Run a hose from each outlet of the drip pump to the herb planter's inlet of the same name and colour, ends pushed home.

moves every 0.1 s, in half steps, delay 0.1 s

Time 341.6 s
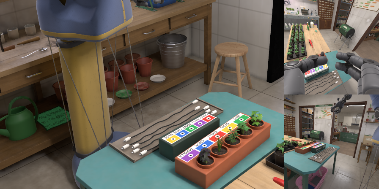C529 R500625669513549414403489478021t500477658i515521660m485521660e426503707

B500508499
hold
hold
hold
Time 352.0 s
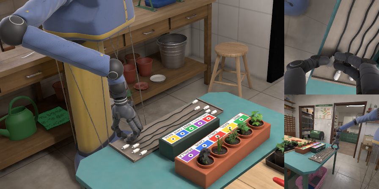C529 R463775644509599490585487449009t500483658i515515660m485515660e361636644

Ri500495500m500495500
Rt500499500i500495500m500499500
Ri500495500
Rt500501499i500499500m500498499
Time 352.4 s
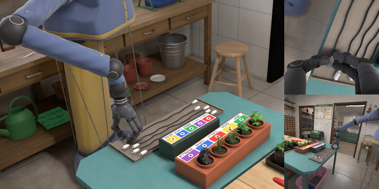C529 R463775644509599490585487449006t500483659i515511660m485513660e361636644

Rt500504499i500499499m500497499
Rt500506497i500498498m500495498
Rt500507497i500497498
Rm500494497
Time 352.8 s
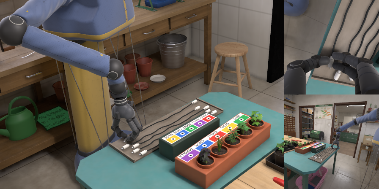C529 R463775644509599490585487449006t500484659i515510660m485513661e361636644

R501500502i500496498
R501504502
R499504504
R499504503
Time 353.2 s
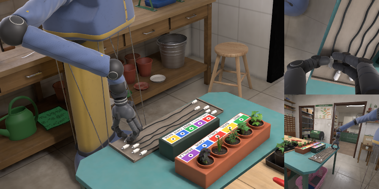C529 R463775644509599490585487449005t500484659i515510660m485514661e361636644

R499504503
R499496503
R499484503
R499474503500510500500
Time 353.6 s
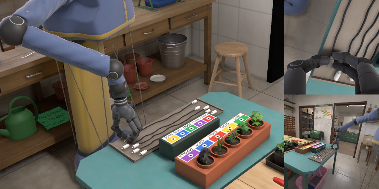C529 R463774644509599490585487449005t500484659i515510660m485513660e361636644

R499470504500524500500
R501470504500534500500
R501470502498538501500
R501476502498530501500
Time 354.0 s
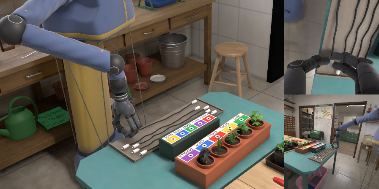C529 R463769644507599488572486432005t500484659i515510660m485513660e361635644

R501486504500514500500
R501494502
hold
hold
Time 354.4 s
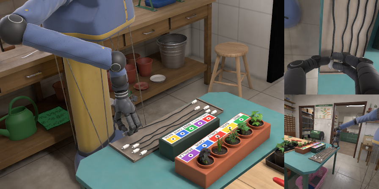C529 R463767644506599487567486427005t500484659i515510660m485513660e361635644

hold
R520456510500508487500
R540416516501516474500
R549402519503520465500
R555414523503522461500
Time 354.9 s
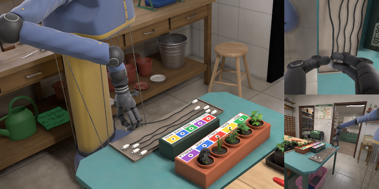C529 R471754646521597487557477421005t500484659i515510660m485513660e352632647

R561438523502526459500
R567462523503526454500
R570480524502526453500
R568490525502526453500
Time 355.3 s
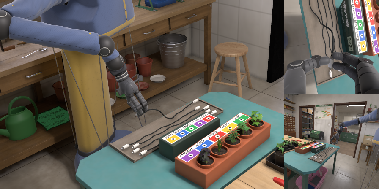C529 R486744650547587482531465412005t500484659i515510660m485513660e344631650

R567494527504528450500
R567496527504528450500e506512498
R564498524502526453500
R561500523501524455500
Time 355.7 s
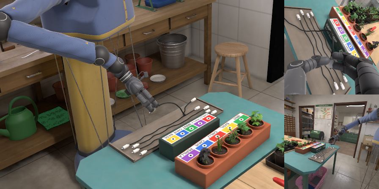C529 R500743655566570473503462408005t500484659i515510660m485513661e347634649

R557502522501522460500
R555500523501522460500
R555500523501522460500
R554502521501522460500
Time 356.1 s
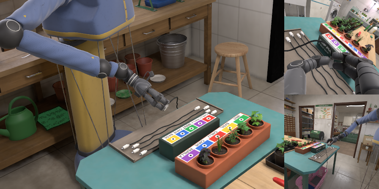C529 R513742659578550462477466409005t500484659i515510660m485514661e361646645

R554502521499524462500
R557502524499524462500
R557502524501524460500e621622512
R559504522501526460500
